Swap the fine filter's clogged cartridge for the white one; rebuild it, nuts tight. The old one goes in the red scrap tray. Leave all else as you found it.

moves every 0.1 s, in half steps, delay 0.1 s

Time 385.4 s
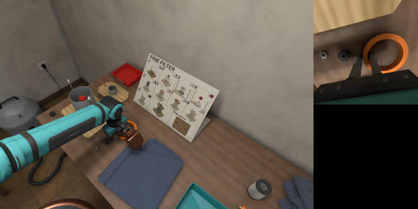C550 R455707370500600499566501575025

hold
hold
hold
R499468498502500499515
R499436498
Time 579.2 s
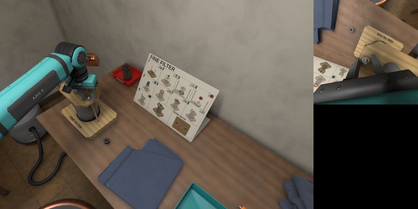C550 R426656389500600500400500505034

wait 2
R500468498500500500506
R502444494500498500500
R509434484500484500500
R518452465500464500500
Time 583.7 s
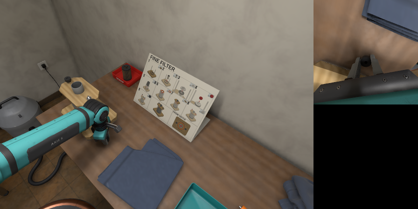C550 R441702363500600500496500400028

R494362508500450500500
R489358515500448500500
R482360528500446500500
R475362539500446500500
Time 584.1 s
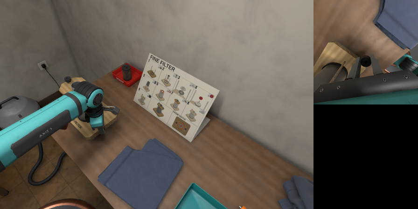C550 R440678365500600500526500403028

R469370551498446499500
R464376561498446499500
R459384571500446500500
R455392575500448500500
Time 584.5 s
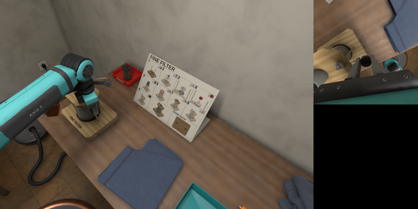C550 R435655375500600500557500418028

R458410569500456500500
R466430556500466500500
R477452536501476501500
R484470522501486502500
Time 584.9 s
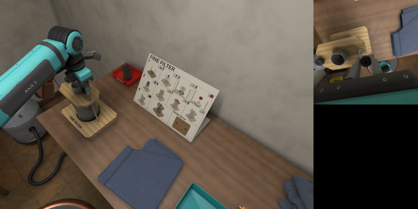C550 R428640386500600500576499435028

R492484512500492500500
R495490507500496500500
hold
R499496498
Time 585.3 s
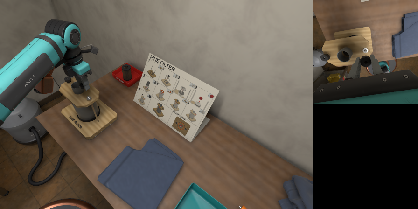C550 R427637389500600500580500440028

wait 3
R500520497
R502544499
R500564500
R500564500
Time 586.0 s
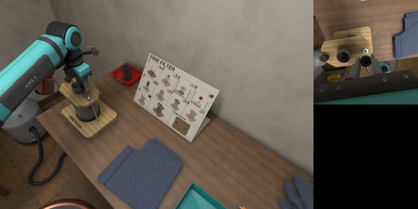C550 R427640389500600500580500440028

R499552498
R500536497
R500524497
R499518498
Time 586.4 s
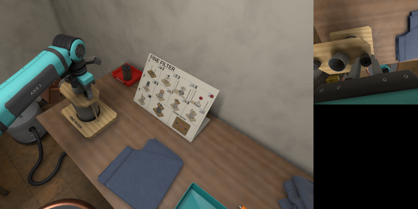C550 R427650389500600500580500440028

R499512498
hold
hold
R499502498500546500500
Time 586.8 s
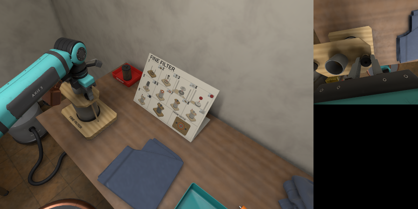C550 R427653389500600500580500440028

R499502498500592500500
R499502498500626500500
R498502499500632500500
R498502499500634500500
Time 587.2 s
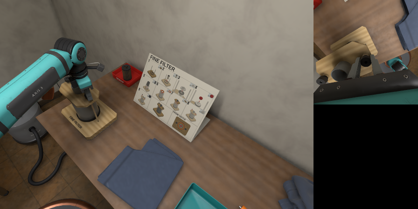C550 R427653389500600500546500411028

R498502499500634500500
R498502500500632500500
R498502502500632500500
R499502503500634500500
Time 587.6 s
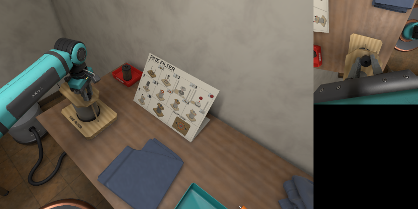C550 R427653389500600500465500406028

R499502503500634500500
R499502504501634499500
R499502504501632498500
R500502504501632498500
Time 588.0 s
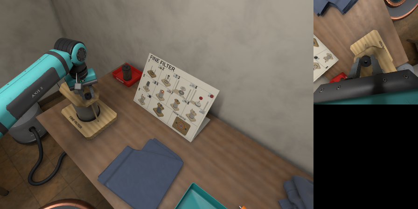C550 R427653389500600499407499463028

R501502504500634498500
R502502504502634498500
R501502504501634498500
R502502504501632497500
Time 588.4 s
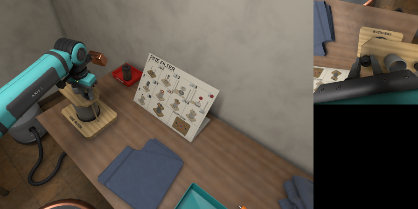C550 R426653389499600499410499544028

R502502503500634497500
R503502503500634497500
R504502502499634497500
R504502501499632498500
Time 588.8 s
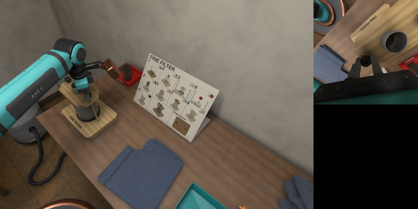C550 R426653389499600500472499596028

R504502500498632498500
R504502501498634498500
R504502501497634499500
R504502500497634499500
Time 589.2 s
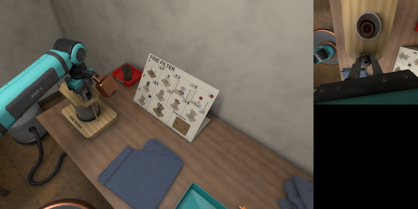C550 R426653389500600501552500586028

R504500499497632500500
R504500498500632500500
R503500499500600500500
R502500498500556500500
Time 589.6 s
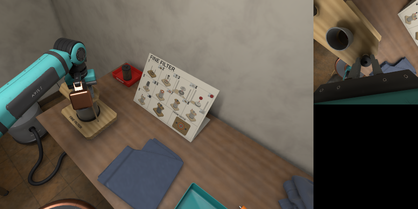C550 R426653389500600500598500519028

hold
hold
hold
R502500498500454500510
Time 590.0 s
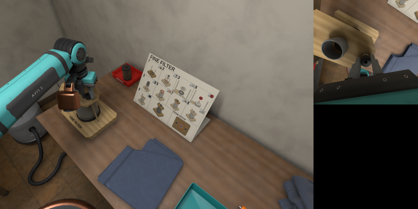C550 R426653389500600500600500495028

R502500498500408500500
R500500498500372500500
R498496498500368500500
R499496497500368500500
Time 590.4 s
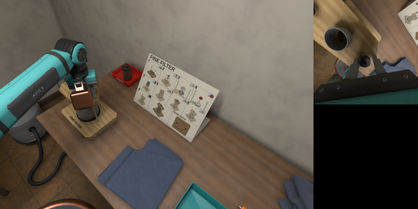C550 R427653389500600500592500539038

R500496497500368500500
R500498497501368499500
R499498498502368499500
R499498496502368499500
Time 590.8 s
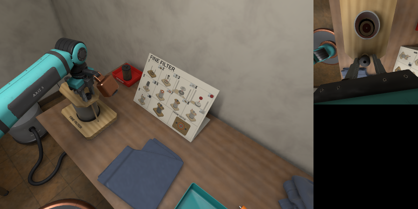C550 R427653389500600499533501594038

R500496498500368500500
R500496498500368500500
R501496498502368501500
R499498497502368501500
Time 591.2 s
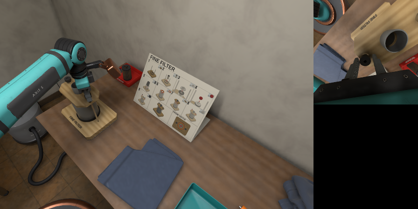C550 R427653389500600499452501588038

R498498496502368501500
R499498498500368500500
R499498498500368500500
R500498498500368502500
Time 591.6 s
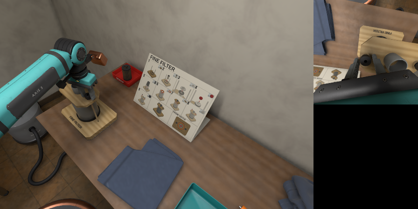C550 R427653389500600500403500523038

R500498498500368502500
R500496498502370502500
R501496498502370501500
R499496497500368500500
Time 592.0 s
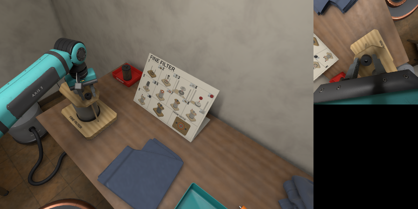C550 R427653390500600500417500444038

R500498497500368500500
R499498498498368501500
R499498498498368501500
R500498498500368500500
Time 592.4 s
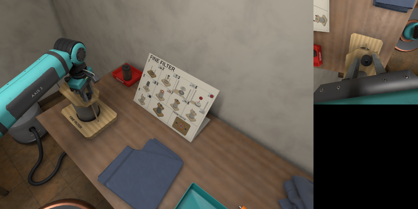C550 R427653389500600500486500401038

R500498498500368500500
R501498498500370500500
R499496497498402499500
R498498499498446499500
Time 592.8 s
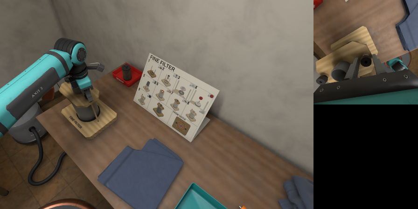C550 R427653389500600501564501423038

hold
hold
R500498497
hold
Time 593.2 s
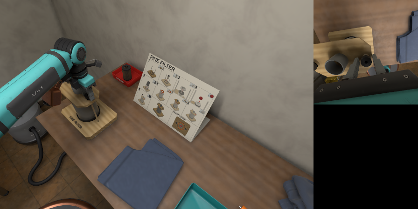C550 R427653389500600500580500440038

hold
hold
R500496497
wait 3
R500498497500546500462
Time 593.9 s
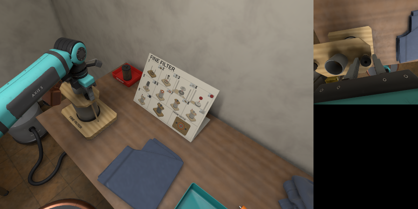C550 R427653389500600500580500440038

R500498497500592500500
R500498497500628500500
R500500497502632501500
R499500497502632501500
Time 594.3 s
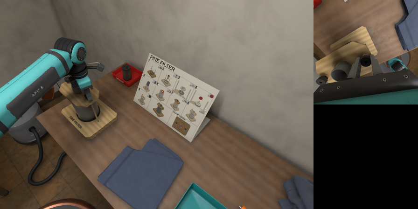C550 R427653389500600500546499411028

R498500499500632500500
R498498500500632500500
R500498500502632500500
R500498500502632499500
